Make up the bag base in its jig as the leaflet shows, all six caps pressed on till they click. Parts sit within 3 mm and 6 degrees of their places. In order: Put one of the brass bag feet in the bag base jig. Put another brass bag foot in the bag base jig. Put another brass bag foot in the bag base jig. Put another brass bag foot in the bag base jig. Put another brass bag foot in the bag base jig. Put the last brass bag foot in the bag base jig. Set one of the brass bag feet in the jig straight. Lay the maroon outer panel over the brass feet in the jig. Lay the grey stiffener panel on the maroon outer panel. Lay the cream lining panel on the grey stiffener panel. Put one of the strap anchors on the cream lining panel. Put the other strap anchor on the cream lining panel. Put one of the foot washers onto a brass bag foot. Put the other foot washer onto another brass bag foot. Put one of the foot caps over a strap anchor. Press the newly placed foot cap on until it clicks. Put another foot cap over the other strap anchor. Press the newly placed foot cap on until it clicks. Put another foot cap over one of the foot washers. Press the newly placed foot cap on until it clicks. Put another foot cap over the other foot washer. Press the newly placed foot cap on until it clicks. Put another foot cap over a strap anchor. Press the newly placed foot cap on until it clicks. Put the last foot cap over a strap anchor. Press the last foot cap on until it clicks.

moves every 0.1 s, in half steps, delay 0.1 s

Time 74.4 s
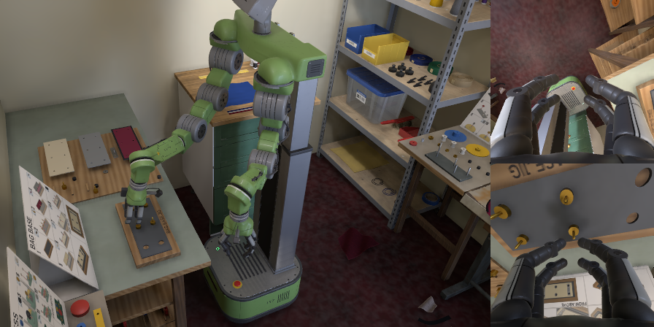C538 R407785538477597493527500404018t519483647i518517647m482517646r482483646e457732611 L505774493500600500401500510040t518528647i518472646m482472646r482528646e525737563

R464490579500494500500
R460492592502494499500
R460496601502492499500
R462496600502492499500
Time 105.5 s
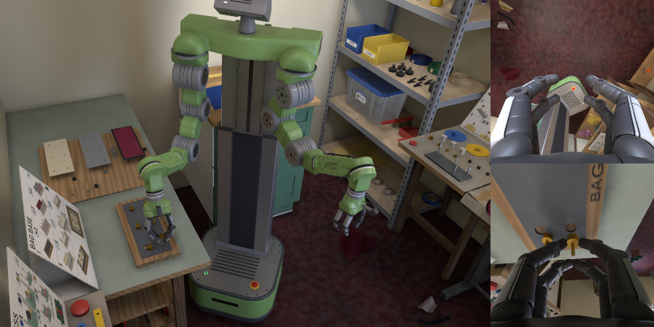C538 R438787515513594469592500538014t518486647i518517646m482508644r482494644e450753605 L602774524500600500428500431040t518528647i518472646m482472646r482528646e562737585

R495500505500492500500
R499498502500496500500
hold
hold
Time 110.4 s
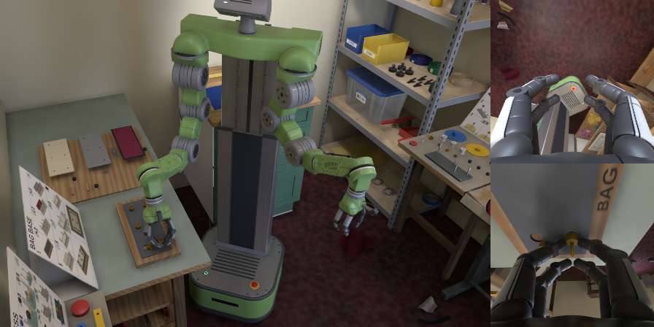C538 R438793516515594469590500543015t518484647i518516646m482509645r482491645e450755606 L602774524500600500428500431040t518528647i518472646m482472646r482528646e562737585

Rt500498500i500502500m500501500r500499500
Rt500498500i500503500m500503500r500497500
Rt500497500i500503500m500503500r500497500
Rt500494500i500507500m500509501r500490501
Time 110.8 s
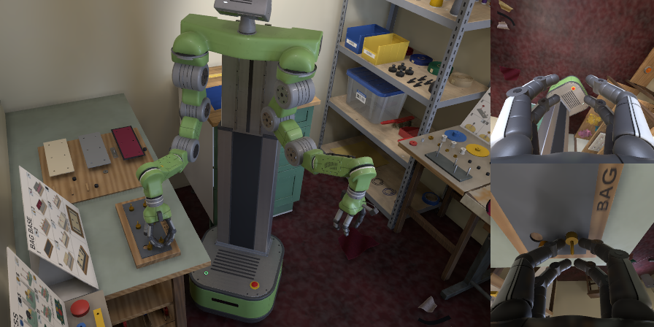C538 R438793516515594470590500543019t518482647i518518646m482510645r482490644e450755606 L602774524500600500428500431040t518528647i518472646m482472646r482528646e562737585

R499500502t500493500i500508500m500509501r500490501
Rt500494500i500507500m500508502r500491502
Ri500505500m500505501
Rt500500501i500501501m500503501r500497501
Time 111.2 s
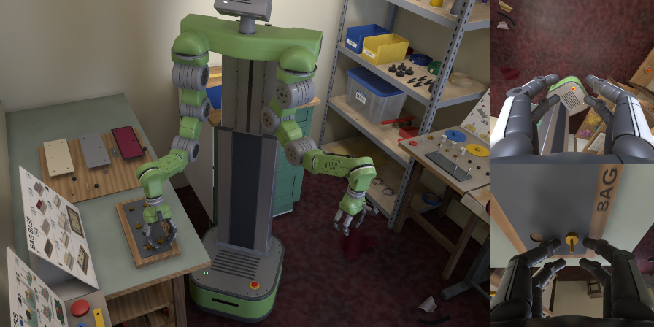C538 R438793516515594469590500543033t518476646i518525646m482519646r482480646e450755606 L602774524500600500428500431040t518528647i518472646m482472646r482528646e562737585

Rt500503499i500497499m500498499r500503499
Rt500504499i500495499m500496499r500504499
Ri500495499
hold
R501494502
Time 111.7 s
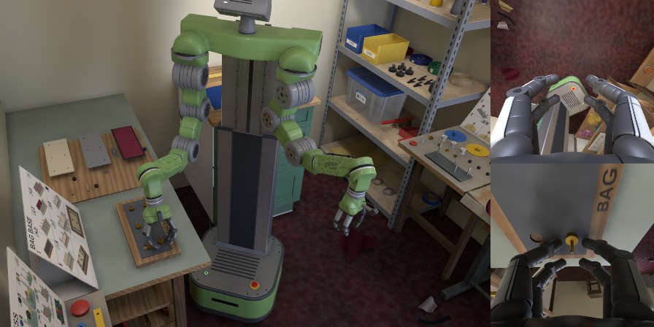C538 R438793516515594470590500543027t518479646i518521645m482518645r482482645e450755606 L602774524500600500428500431040t518528647i518472646m482472646r482528646e562737585

R501484502t500499501i500501501m500502501r500498501
R499472502t500498501i500503501m500505501r500495501
R498458501t500498501i500503501m500506501r500494501
R495454495502496501500
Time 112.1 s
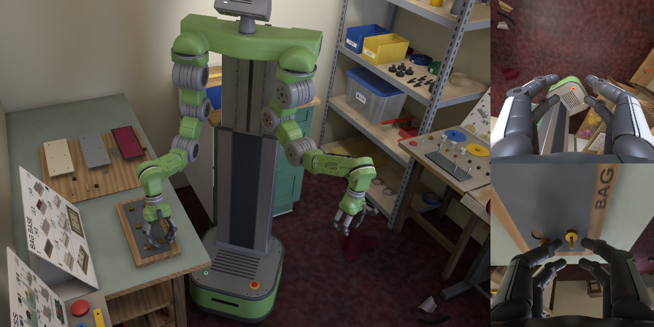C538 R438790516515594469590500543027t518478646i518521646m482519646r482481646e450754606 L602774524500600500428500431040t518528647i518472646m482472646r482528646e562737585

R484460486505490503500
R472472475509486504500t500505500i500496500m500496500r500504500
R465482466510484506500
R467492470510486506500i500495500
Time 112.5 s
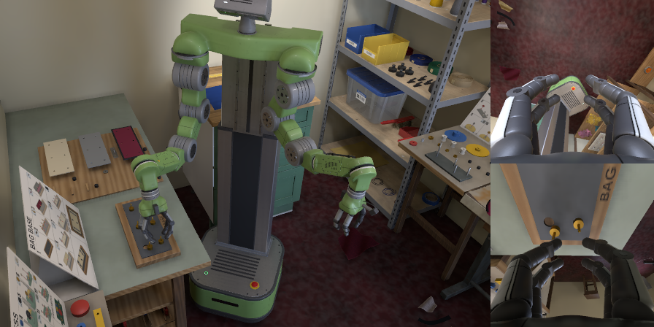C538 R435782513515595474587500549028t518478647i518523646m482522646r482478646e447749598 L602774524500600500428500431040t518528647i518472646m482472646r482528646e562737585

R476494480507490504500t500504499i500495499m500495499r500505499
R485496492503494503500t500501500i500499500m500499500r500501500
R496496499t500499500
hold
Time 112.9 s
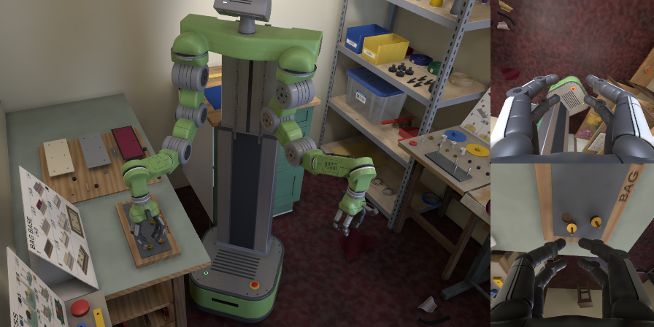C538 R430782508514597480583499556018t518483646i518517646m482517646r482483646e444745590 L602774524500600500428500431040t518528647i518472646m482472646r482528646e562737585

R501498502t500499500
hold
hold
R501512502
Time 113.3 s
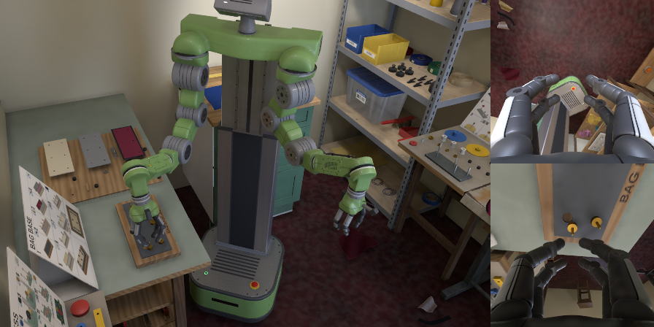C538 R430781508514597480583500556020t518482647i518518646m482518646r482482646e444745590 L602774524500600500428500431040t518528647i518472646m482472646r482528646e562737585

R501524504
R501532504
R501530504
R499520502
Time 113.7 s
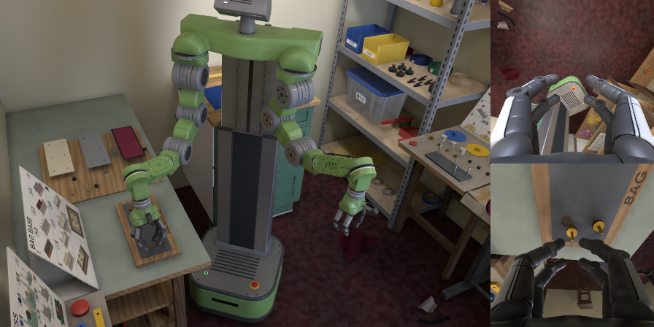C538 R430787508513597480583500556020t518482647i518518646m482518646r482482646e444746591 L602774524500600500428500431040t518528647i518472646m482472646r482528646e562737585

R499510502
hold
hold
hold
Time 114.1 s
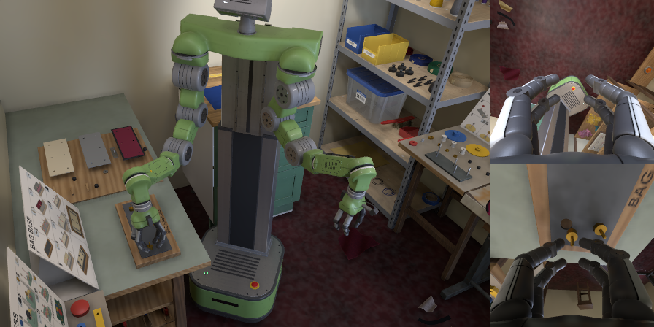C538 R430789508514597480583500556020t518482647i518518646m482518646r482482646e444748592 L602774524500600500428500431040t518528647i518472646m482472646r482528646e562737585

Rt500505500i500496500m500496500r500504500
hold
Rt500505500i500496500m500496500r500504500
Rt500505500i500496500m500496500r500504500
Rt500505500i500496500m500496500r500504500
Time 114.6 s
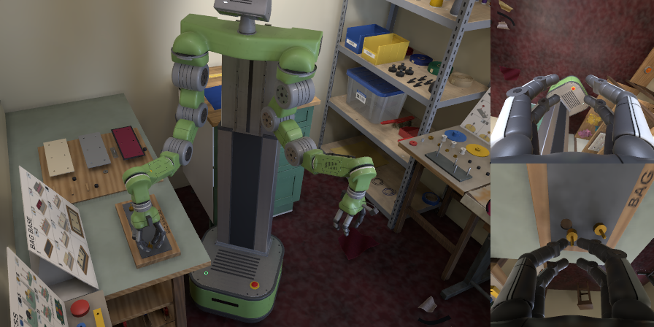C538 R430789508513597480583500556011t518487647i518514646m482514646r482486646e444748592 L602774524500600500428500431040t518528647i518472646m482472646r482528646e562737585

Rt500505500i500496500m500496500r500504500
Rt500505500i500495500m500495500r500505500
Rt500505500i500495500r500505500
Rt500499500i500501500m500495500r500505500
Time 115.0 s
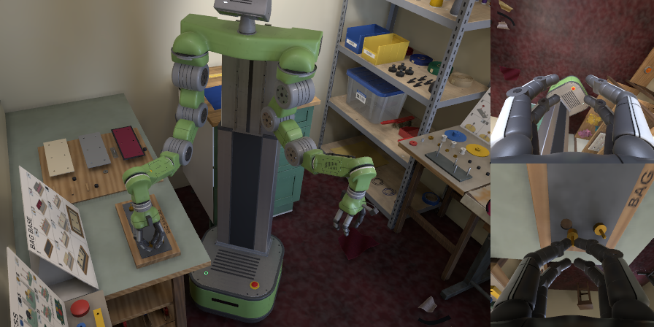C538 R430789508513597480583500556002t518492647i518511647m482509646r482491646e444748592 L602774524500600500428500431040t518528647i518472646m482472646r482528646e562737585

Rt500502499i500497499m500499500r500501500
Rt500505498i500493497m500496498r500504498
hold
Rt500505498m500496498
hold
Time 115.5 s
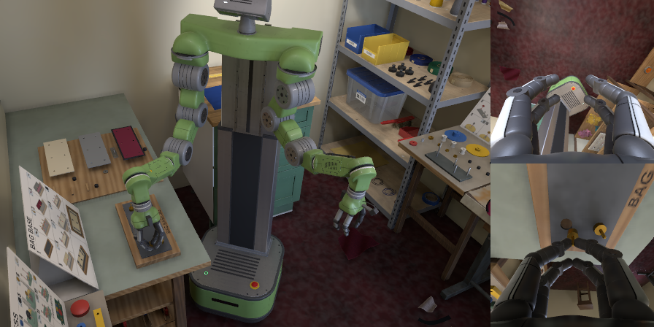C538 R430789508513597480583500556001t518493647i518510647m482507646r482494646e444748592 L602774524500600500428500431040t518528647i518472646m482472646r482528646e562737585

hold
R501492502
R499486502500502500500
R491484505500506500500
R483482507500512500500
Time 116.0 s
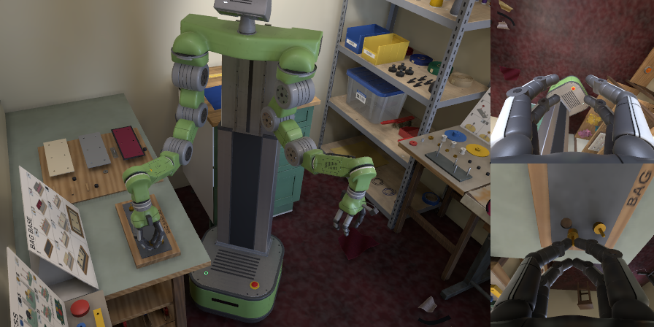C538 R430788508513597480583500555001t518493647i518510647m482507646r482494646e444747592 L602774524500600500428500431040t518528647i518472646m482472646r482528646e562737585

R479480508500516500500
R482480509500516500500
R486486508500512500500
R491492505500508500500
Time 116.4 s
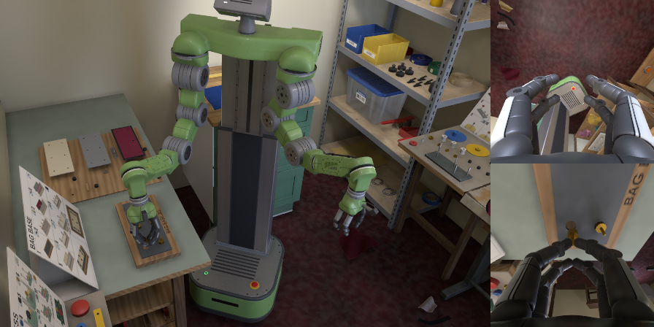C538 R426784509511597479588500547001t518493647i518510647m482507646r482494646e443747592 L602774524500600500428500431040t518528647i518472646m482472646r482528646e562737585

R495496504
hold
hold
hold
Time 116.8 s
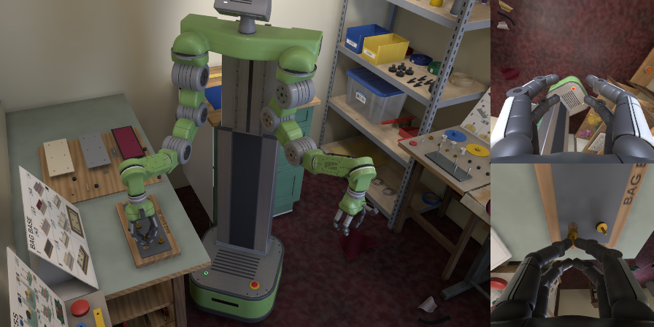C538 R425783510510597478590500543001t518493647i518510647m482507646r482494646e443746592 L602774524500600500428500431040t518528647i518472646m482472646r482528646e562737585

R501508502
R501518502
R501522502
R501520502
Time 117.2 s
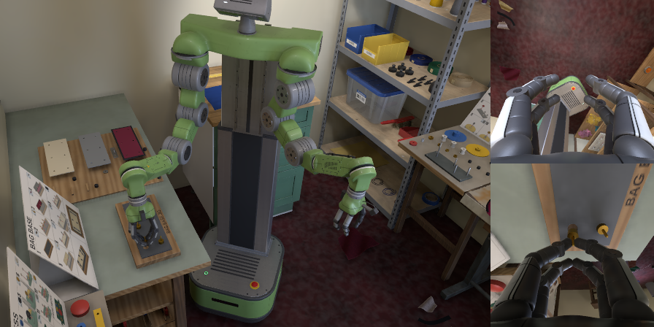C538 R425785510510597478590500544001t518493647i518510647m482507646r482494646e443747593 L602774524500600500428500431040t518528647i518472646m482472646r482528646e562737585

R501514502
R499510502
R499508502
R499508502
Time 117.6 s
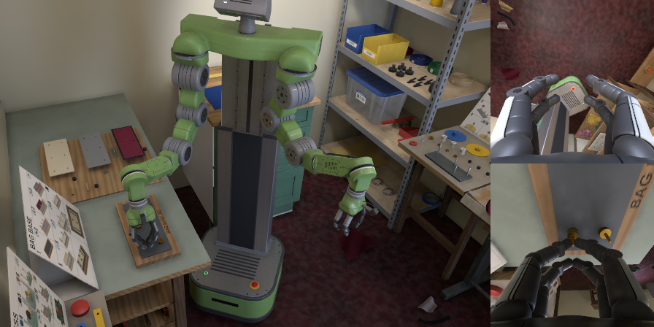C538 R425789510511597479590500544001t518493647i518510647m482507646r482494646e444748593 L602774524500600500428500431040t518528647i518472646m482472646r482528646e562737585

hold
R501502502t500503499i500495498m500497499r500502499
Rt500501500i500498500m500499500r500501500
Rt500499500i500501500m500501500r500499500
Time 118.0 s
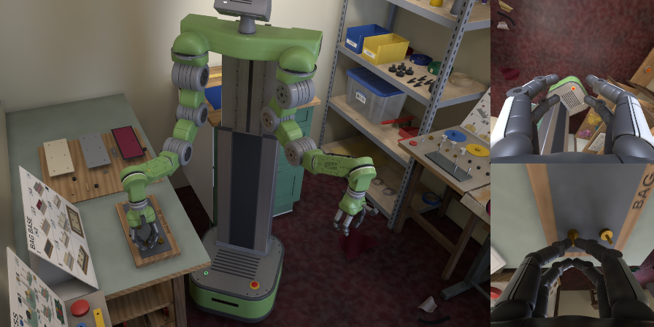C538 R425790510511597478590500544001t518493647i518510647m482507646r482493646e444749594 L602774524500600500428500431040t518528647i518472646m482472646r482528646e562737585

Rt500499500i500501500m500501500r500499500
Rt500498500i500502500m500502500r500498500
Rt500498500i500503500m500503500r500497500
Rt500494500i500505500m500506500r500494500
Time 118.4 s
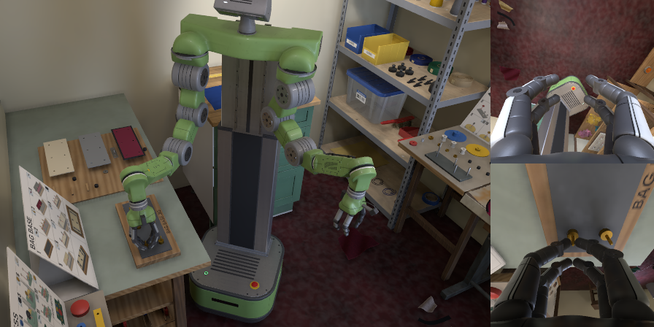C538 R425790510510597478590500544005t518491647i518512647m482508646r482492646e444749594 L602774524500600500428500431040t518528647i518472646m482472646r482528646e562737585

Rt500493499i500505499m500507500r500493500
Ri500502499
hold
hold
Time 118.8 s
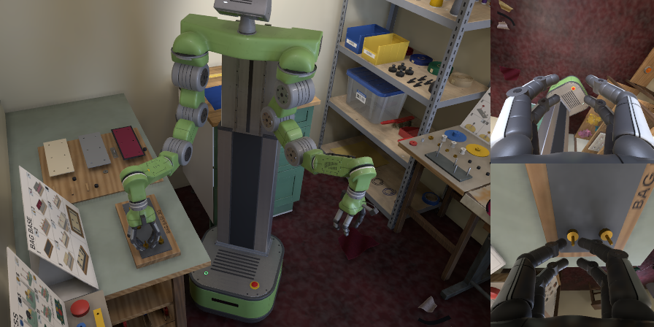C538 R425790510510597478590500544016t518484646i518516646m482515646r482485646e444749594 L602774524500600500428500431040t518528647i518472646m482472646r482528646e562737585

hold
R499488502m500501500r500499500
R499478502
R494472508
R486474516t500497500i500503500m500503500r500497500
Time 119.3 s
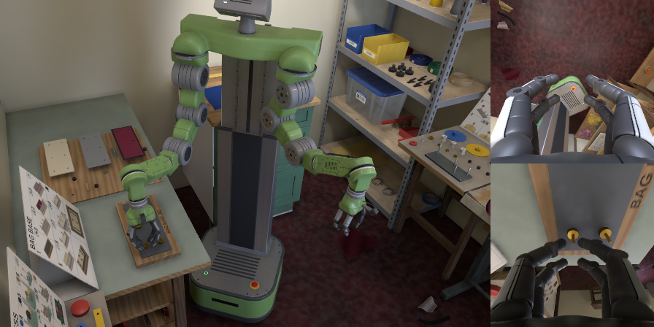C538 R425788510510597478590500544016t518484646i518516646m482516646r482484646e444748593 L602774524500600500428500431040t518528647i518472646m482472646r482528646e562737585

R466478535502500501500t500491500i500509500m500509500r500491500
R449486554t500486500i500514500m500514500r500486500
R437492570502500501500t500483500i500517500m500517500r500483500
R429494580504500501500t500483500i500518500m500518500r500482500
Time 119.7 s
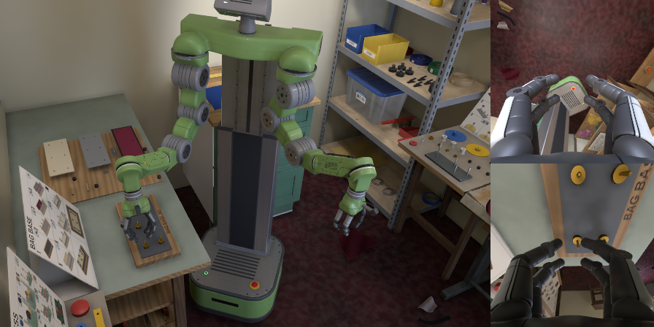C538 R419783516510597479590500543032t518475647i518524646m482524646r482476647e442747596 L602774524500600500428500431040t518528647i518472646m482472646r482528646e562737585

R426496583505500503500t500483500i500519500m500518500r500481500
R426498585505500503500t500483500i500519500m500519500r500481500
R429498587505500503500t500482500i500519500m500519500r500481500
R429500587507500502500t500482500i500518500m500519500r500482500
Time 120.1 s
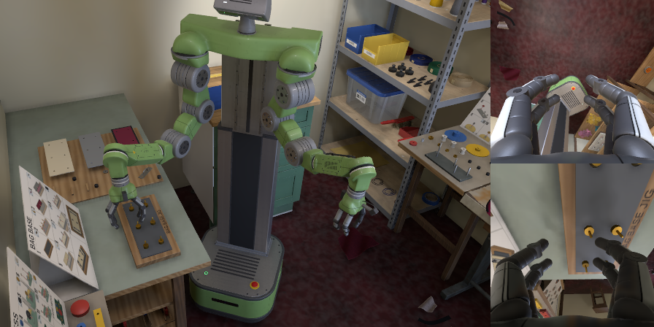C538 R404783534509598481590500543076t518454647i518546647m482546647r482454647e440747605 L602774524500600500428500431040t518528647i518472646m482472646r482528646e562737585

R431500588507500502500t500485500i500515500m500515500r500485500
R434500591507500502500
R437500593505500503500
R439500594505500503500
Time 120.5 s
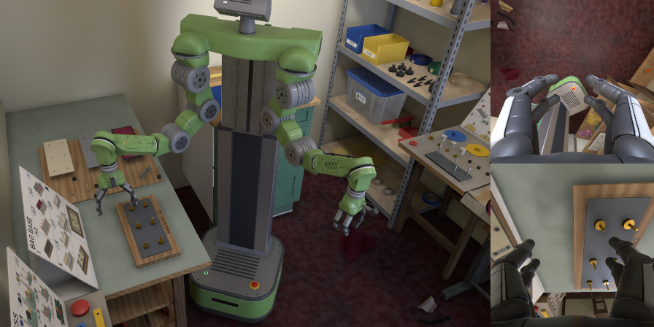C538 R389782552508598484590500543116t518434647i518565647m482566647r482435647e439745611 L602774524500600500428500431040t518528647i518472646m482472646r482528646e562737585

R442500595507500504500
R445500599
R450500601505500503500
R455500604507500502500
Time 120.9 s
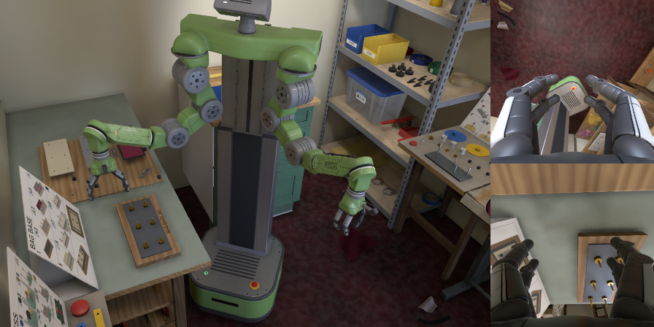C538 R377782572506599487590500543118t518433647i518567647m482567647r482434647e438742616 L602774524500600500428500431040t518528647i518472646m482472646r482528646e562737585

R461500605507500504500
R470500606
R481500609507500502500
R492500612507500502500
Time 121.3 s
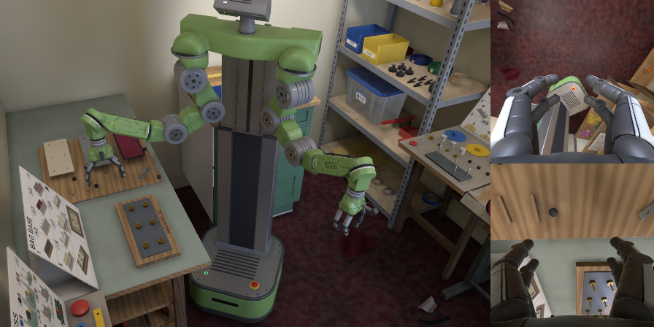C538 R369782594504599490590501543118t518433647i518567647m482567647r482434647e438740621 L602773524500600500428500431040t518528647i518472646m482472646r482528646e562737585

R503500613507500502500
R515500612507500502500
R525500609507500502500
R532502607507500502500
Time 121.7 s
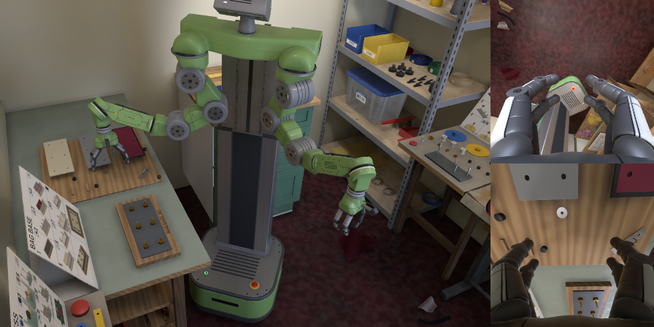C538 R369782617503600494590500543118t518433647i518567647m482567647r482434647e442738625 L602773524500600500428500431040t518528647i518472646m482472646r482528646e562737585

R538504604507500502500e536508509
R543508600507500502500
R541510588507498502500
R535510573
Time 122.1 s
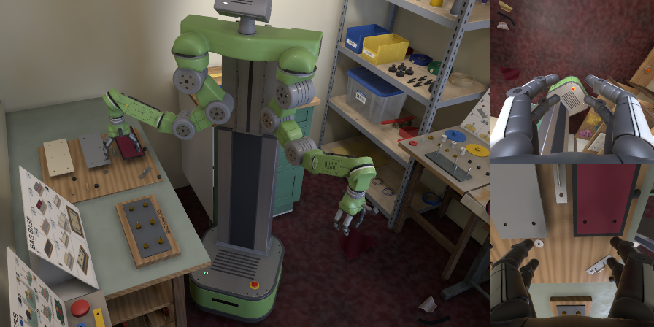C538 R377783639500600497590501543118t518433647i518567647m482567647r482434647e450739627 L602774524500600500428500431040t518528647i518472646m482472646r482528646e562737584

R525512551504500499500
R515512531
R508508512
R503504503502500499500
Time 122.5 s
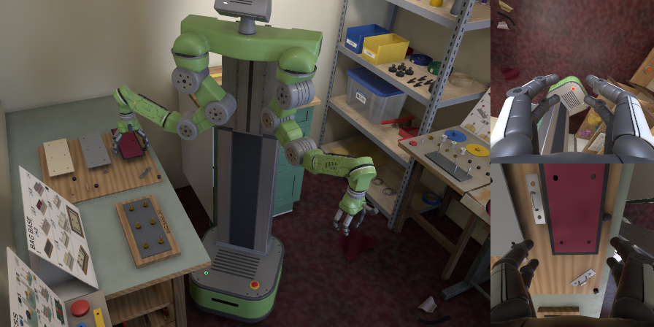C538 R383785650500600499590500544118t518433647i518567647m482567647r482434647e453740626 L602773524500600500428500431040t518528647i518472646m482472646r482528646e562737584

hold
hold
hold
hold
R499500502
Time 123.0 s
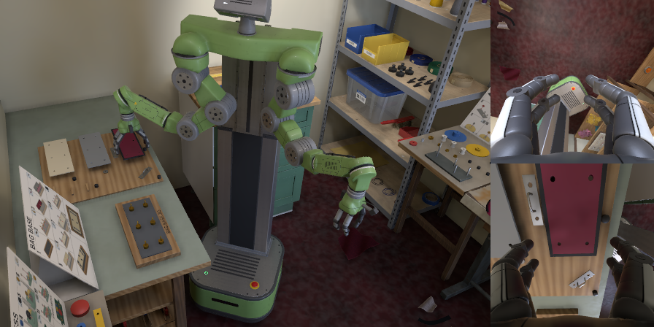C538 R383786651500600500590500544118t518433647i518567647m482567647r482434647e454740626 L602773524500600500428500431040t518528647i518472646m482472646r482528646e562737584

hold
hold
hold
R499510504
R500520506
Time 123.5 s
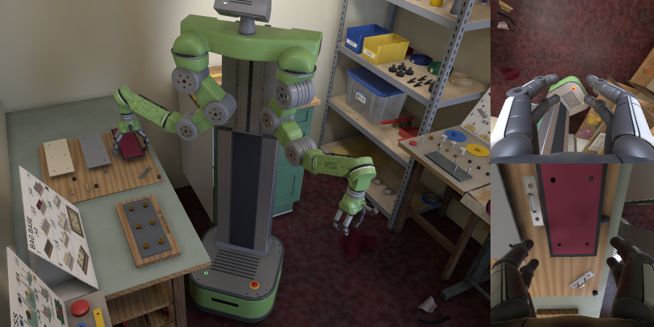C538 R383786651500600500590500544118t518433647i518567647m482567647r482434647e453740626 L602773524500600500428500431040t518528647i518472646m482472646r482528646e562737584

R500528506
R499530504501500502500
R499528504
R501524502
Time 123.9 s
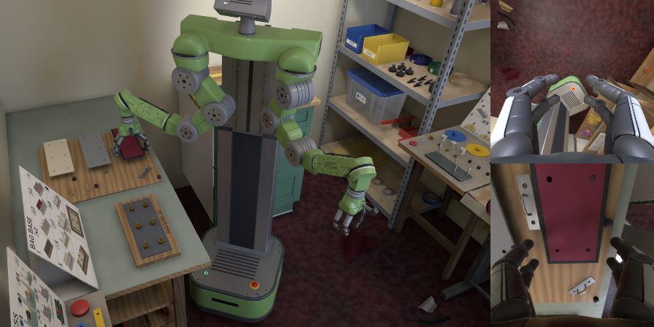C538 R383791652500600500590500544118t518433647i518567647m482567647r482434647e454743626 L602773524500600500428500431040t518528647i518472646m482472646r482528646e562737584

R501518502
R500510500
hold
hold
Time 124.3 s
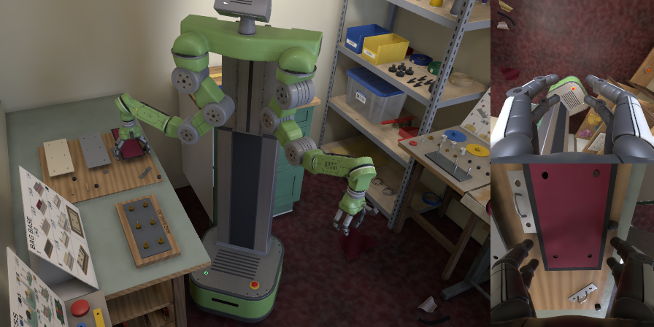C538 R383795652500600500590500544118t518433647i518567647m482567647r482434647e454745626 L602773524500600500428500431040t518528647i518472646m482472646r482528646e562737584

hold
Rt500507500i500495500m500495500r500505500
Rt500512500i500490500m500490500r500510500
Rt500512500i500489500m500489500r500511500
Ri500489500m500489500r500510500
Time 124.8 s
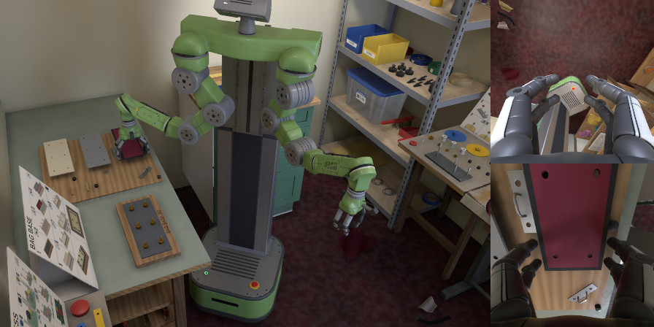C538 R383795652500600500590500544102t518442647i518560647m482560647r482441647e454745626 L602773524500600500428500431040t518528647i518472646m482472646r482528646e562737584

Ri500490500m500490500r500510500
Rt500502501i500488501m500489501r500511501
Rt500513502i500475500m500476500r500526500
Rt500522501i500464498m500465498r500538498
Ri500466498
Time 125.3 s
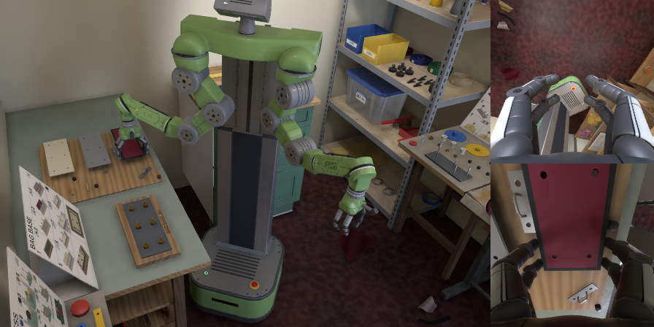C538 R383795652499600500590500544095t518443647i518554647m482554647r482443647e454745626 L602773524500600500428500431040t518528647i518472646m482472646r482528646e562737584

Rr500538497
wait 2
R500492500
R498480499
R487468485
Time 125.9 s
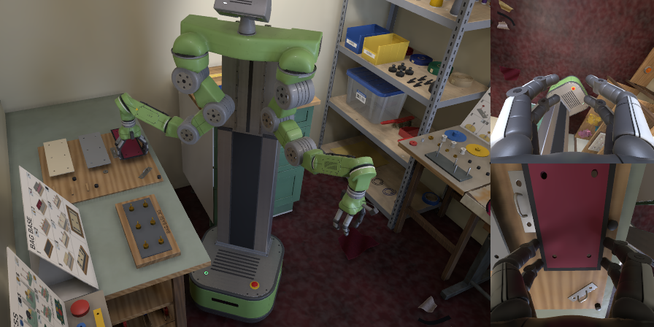C538 R383794652499600500590500544094t518444648i518554647m482554647r482444647e454744626 L602773524500600500428500431040t518528647i518472646m482472646r482528646e562737584

R476460465
R463460442
R454466424
R453476414
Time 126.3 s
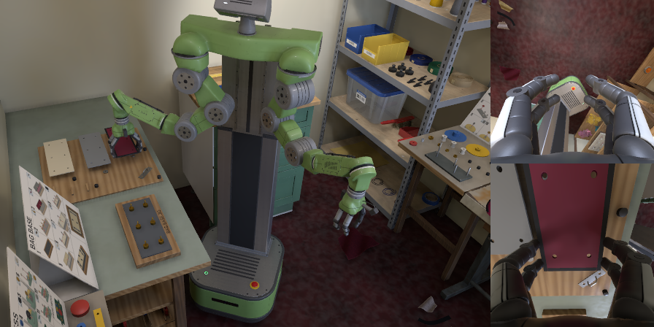C538 R377787643500600500590500544094t518444648i518554647m482554647r482444647e451742627 L602773524500600500428500431040t518528647i518472646m482472646r482528646e562737584

R454482409
R461490405
R468494401
R480498400
